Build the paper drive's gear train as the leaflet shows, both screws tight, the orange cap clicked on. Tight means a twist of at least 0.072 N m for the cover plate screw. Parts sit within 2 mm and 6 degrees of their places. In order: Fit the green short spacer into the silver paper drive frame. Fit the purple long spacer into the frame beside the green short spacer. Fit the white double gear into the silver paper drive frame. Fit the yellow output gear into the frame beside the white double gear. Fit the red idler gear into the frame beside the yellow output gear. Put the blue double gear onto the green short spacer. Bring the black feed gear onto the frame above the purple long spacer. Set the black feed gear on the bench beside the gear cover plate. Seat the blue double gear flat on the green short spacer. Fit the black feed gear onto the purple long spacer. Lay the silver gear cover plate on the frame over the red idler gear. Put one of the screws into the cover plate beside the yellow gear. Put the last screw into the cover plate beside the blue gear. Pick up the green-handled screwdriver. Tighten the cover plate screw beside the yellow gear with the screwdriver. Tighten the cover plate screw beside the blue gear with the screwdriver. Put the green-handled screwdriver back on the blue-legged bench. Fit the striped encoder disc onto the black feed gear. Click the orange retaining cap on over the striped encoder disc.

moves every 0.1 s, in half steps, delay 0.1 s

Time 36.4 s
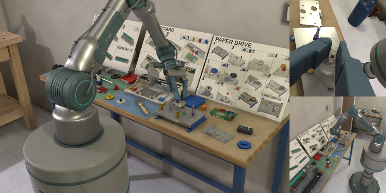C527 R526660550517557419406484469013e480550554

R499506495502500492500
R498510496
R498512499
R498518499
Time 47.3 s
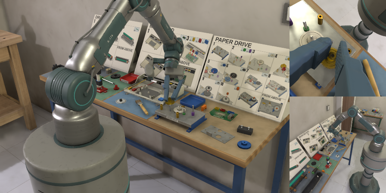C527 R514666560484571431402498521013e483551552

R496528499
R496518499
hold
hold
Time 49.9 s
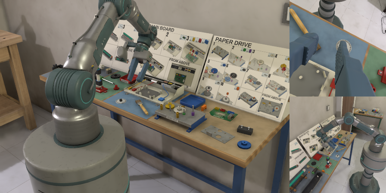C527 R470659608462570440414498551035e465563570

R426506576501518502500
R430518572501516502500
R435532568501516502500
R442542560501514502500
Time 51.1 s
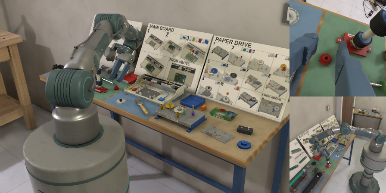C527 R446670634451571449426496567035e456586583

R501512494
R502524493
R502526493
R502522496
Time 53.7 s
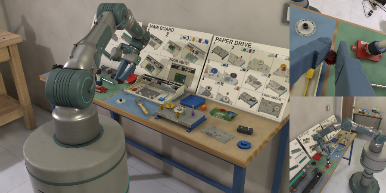C527 R455666623448571452429496570013e462572576

R565496423499510499500
R566498421499508499500
R564496420500508500500
R564496420500510500500
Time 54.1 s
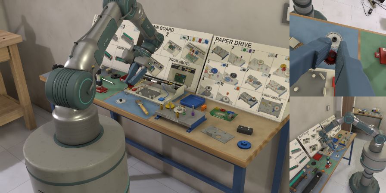C527 R467665608445571455434496575013e471561567

R564492421499510499500
R564488423498508499500
R564486423498508499500
R563484422498508499500
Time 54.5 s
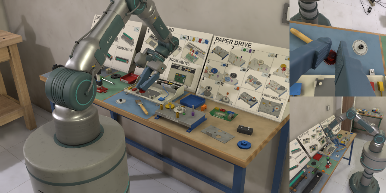C527 R481664591441570460440496580013e480554557

R563482422498508499500
R563482422500508500500
R562482424500510500500
R560484425498510499500
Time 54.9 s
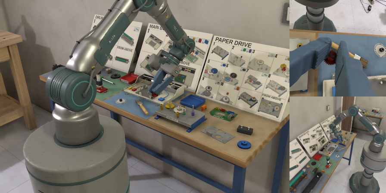C527 R497660572438570465447496585013e489550546

R553490432498508499500
R545498443498506499500
R526512465
R509522485
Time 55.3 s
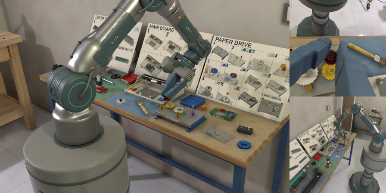C527 R508659559436570469452496588013e496548536

R500516496
hold
hold
hold
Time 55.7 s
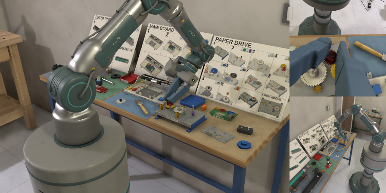C527 R511662556436570469453496588013e498550536

R497506498499500497500
R497514498
R497522498
R498526499
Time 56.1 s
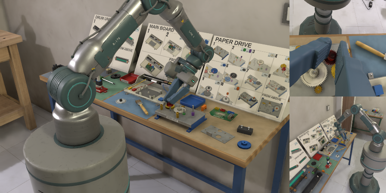C527 R511663556437571468453497588013e498550536

R498528499
R498532499
R498518499
R497504498
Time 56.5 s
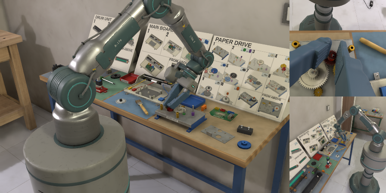C527 R511669556437571468453497588013e500555538

hold
hold
R497500498500500500506
hold
hold
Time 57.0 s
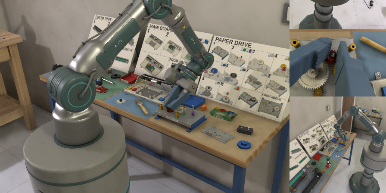C527 R511671556437571468453497588013e501555538

hold
hold
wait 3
R496480500
R497460498501500498516
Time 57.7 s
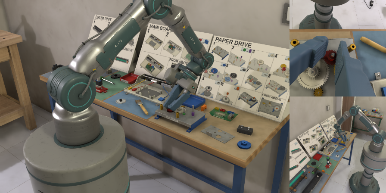C527 R511671556437571468453497588019e501555538

R509444489502494501500
R525444473501488503500
R549462450501476503500
R568484435502466504500
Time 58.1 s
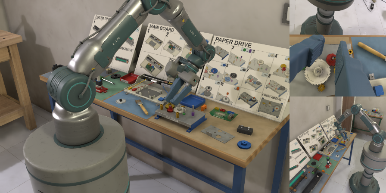C527 R513662554437571467450496587025e498550535

R577496425502464507500
R578498422500462506500
R577498422500462506500
R578498425499462506500
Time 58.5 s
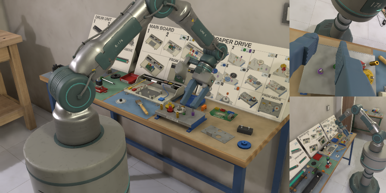C527 R530659538445569453429492570035e504553531

R579498425499460506500
R579498425499460505500
R579498424498462505500
R579500425498462505500
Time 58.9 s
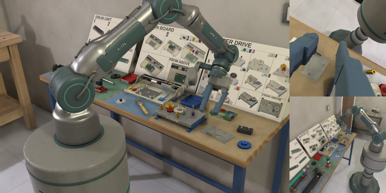C527 R548659522457567439413487547035e509557527

R579508427497462505500
R575518429499462504500
R570532433499464504500
R564542441496468502500
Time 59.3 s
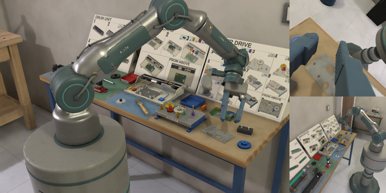C527 R563661508470565430405484526035e514561522

R549540456496476502500
R533528469498482502500
R517512482500490500500
R503502492
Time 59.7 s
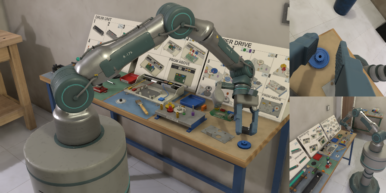C527 R576669496483563424402480505035e518567520

hold
hold
R500512500500500498491
R500526500500500498487
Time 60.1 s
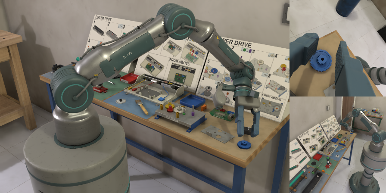C527 R577670495485563424402480504035e519568520

R500530500
R500524500
R500520500
R500518498
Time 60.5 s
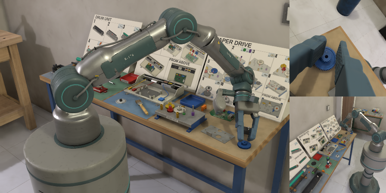C527 R578676496485563424402481504022e520572520

R502512498
R502508498
R500506500
hold
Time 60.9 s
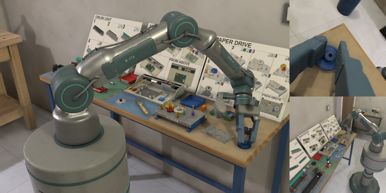C527 R578679496485563424402481504021e521575521

R498504500502498500493
hold
hold
R498504500500500502504
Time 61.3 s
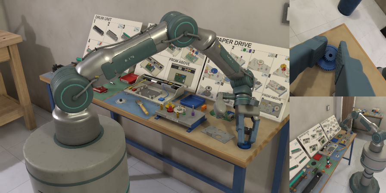C527 R578679496486563424402482503020e521575521

hold
hold
hold
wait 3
R496482499
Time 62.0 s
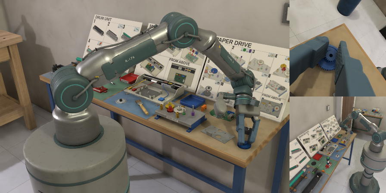C527 R579679496485563424402481504018e522575521

R494460501
R481444515500494500500
R464444530500486500500
R449442547500480500500
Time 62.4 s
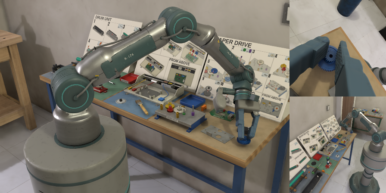C527 R577673497486563424402481501017e519569521

R439440555500476500500
R435440560500476500500
R435444560500476500500
R432456563500474500500
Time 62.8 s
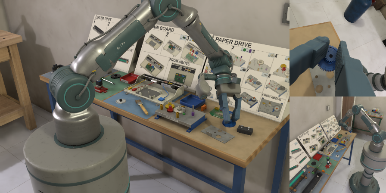C527 R567662507499563422403481486017e505552527

R428468566499472502500
R426482570501472503500
R425494571502472501500
R425498572500470500500
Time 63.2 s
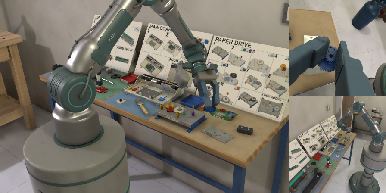C527 R552654521515563424408481466017e490541534

R426500571500470500500
R432514563502474501500
R444528552501478501500
R466538531501486501500
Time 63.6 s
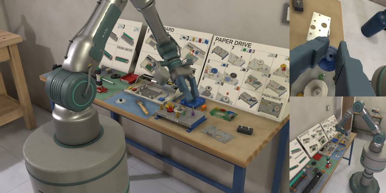C527 R537654537532563429418482446017e477537542

R485538510
R496522501
R499506498
hold
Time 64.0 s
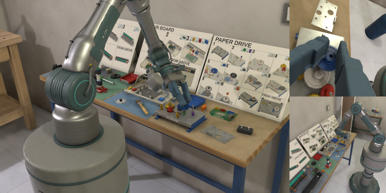C527 R531662543538563432423481439017e476541547

hold
R499502496
R501508492500500497500
R501512494
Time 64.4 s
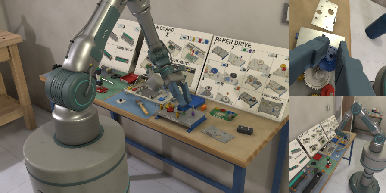C527 R531663543538563432423481439017e476541547

R499520496
R499532496
R499542496
R499544496
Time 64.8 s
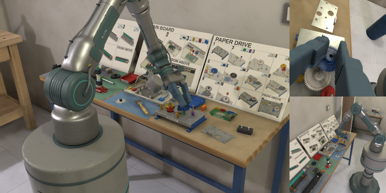C527 R531663543540562432422484439017e477542548

hold
R504502502500500500500
hold
hold
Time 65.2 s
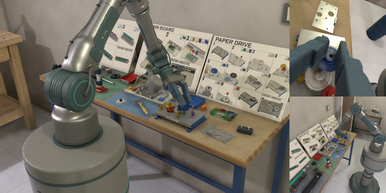C527 R531663543540561432422485439017e476542548

R496502495
hold
R496500496
R496498496
R497496497499500501510
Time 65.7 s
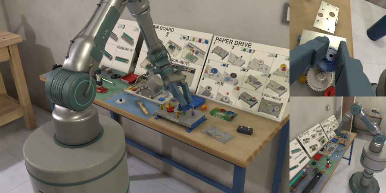C527 R532663543541561432422485439017e476542548

R497496497500500500505
hold
R497496497500500500500
R499498499
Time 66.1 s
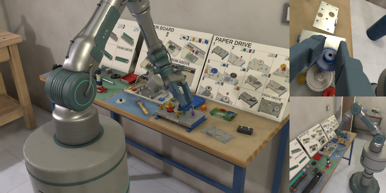C527 R532663543540562432422484439026e476541548

hold
hold
hold
R496478498
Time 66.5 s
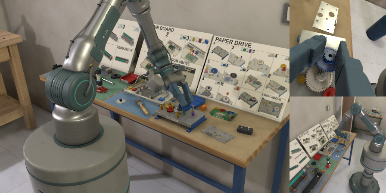C527 R532663543540562432422484439022e476542548

R493460501500504500505
R479460518500518500500
R462476542500534500512
R449494565499548499500
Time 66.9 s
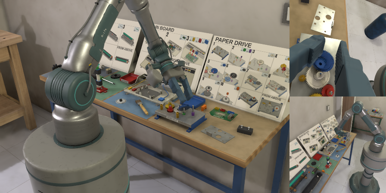C527 R530657544536562430419484444027e474539546

R440504575497558500500
R434508579499562502500
R435508580500562500500
R434508581498562499500
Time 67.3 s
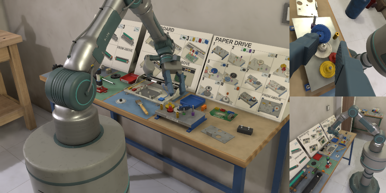C527 R520657558510561421405484475034e477550556

R433508583498564501500
R433508584500564502500
R436508585500564502500
R435508584500564500500
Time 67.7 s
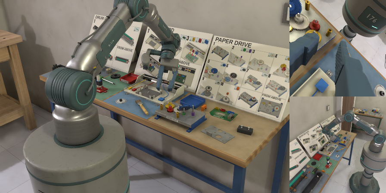C527 R504659579470560426405484526034e481564563

R434508585500564500500
R435508587499564503500
R437508589499564503500
R438508592501566502500
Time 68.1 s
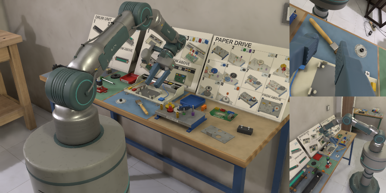C527 R492661596443559443423485562034e484573566

R439506591501566502500
R442506592501566501500
R442508592500564500500
R442508594500564500500
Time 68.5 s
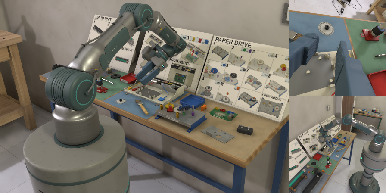C527 R478663619421558480465484592034e485573566

R444506593502566501500
R447506591502566501500
R448506593502566500500
R448508593500564500500
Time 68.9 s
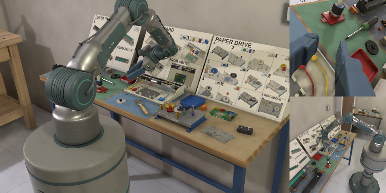C527 R468665637419557513505485599034e480566565

R449508591500564500500
R449508589500564500500
R452508588500564500500
R454508586502564499500
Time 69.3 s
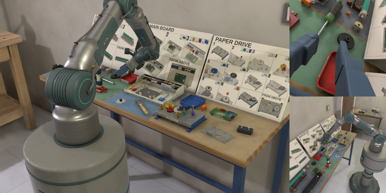C527 R457666657433557548549485586034e469560567

R457508577502560499500
R466506557500548500500
R478504539500534500500
R489502520500518500500
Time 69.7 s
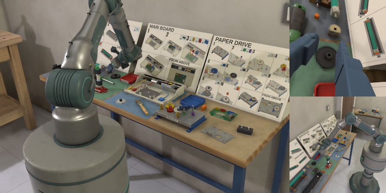C527 R447668676460556572581485556034e455558571

hold
hold
hold
hold
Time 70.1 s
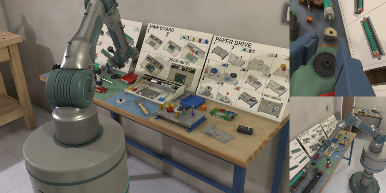C527 R445669680469556576587485547034e451558572

hold
R501498496
R504498495
R503496497
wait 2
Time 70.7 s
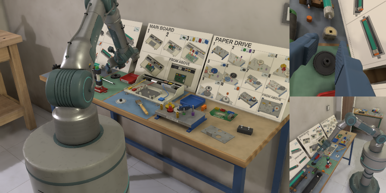C527 R445669680469556576587485547034e452558572

hold
R502512501500502500489
R505528504500502500484
R503532503
R502526501501500498500
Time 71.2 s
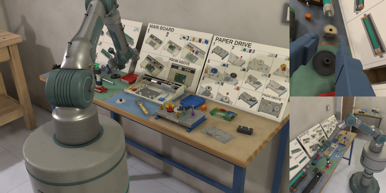C527 R446672681469557576587485546034e452561574

R500520500
R498518496
R497512495
R495508496
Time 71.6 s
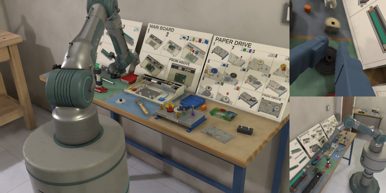C527 R446678681470556577587484546018e452565576

R495504496
hold
hold
R500498497500500500491
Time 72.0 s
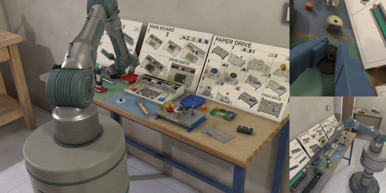C527 R445679681470556577587484546018e452566576

hold
hold
hold
hold
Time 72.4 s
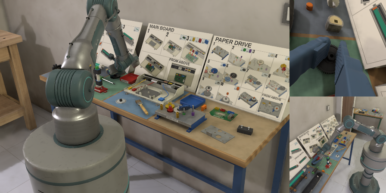C527 R445679681470556577587484546015e452566576

R500498497500500500504
hold
hold
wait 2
R501478498
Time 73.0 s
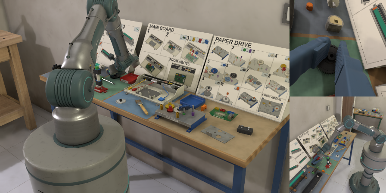C527 R445679681470556577587484546015e452566576

R503456497
R511444481500498500500
R523444461500496500500
R537444445500494500500
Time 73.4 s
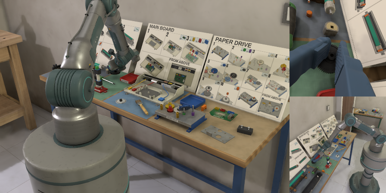C527 R447671678469557577587484547014e452560573

R547444432500492500500
R553448424499490501500
R554454422499490501500
R555470420500490500500
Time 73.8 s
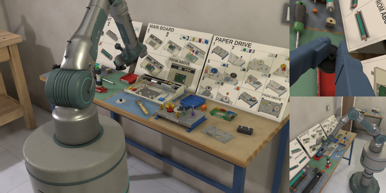C527 R456661665466557575585484551014e459548563

R556484415500490500500
R558494413500488500500
R558498413500488500500
R557500411499490501500
